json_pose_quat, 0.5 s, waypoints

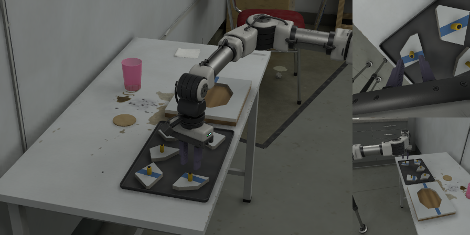R 584 457 827, 0 1 -100, 100 -3 0, 32. Base. Camera -168 1555 1701, 52 -71 -48, -81 -59 0
{"arm": {"position": [0.584, 0.457, 0.827], "rotation": [0.003, -0.716, -0.698, -0.006], "gripper": 0.032}, "base": [0.000, 0.000, 0.000]}

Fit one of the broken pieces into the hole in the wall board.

{"arm": {"position": [0.585, 0.456, 0.786], "rotation": [0.003, -0.719, -0.695, -0.001]}}
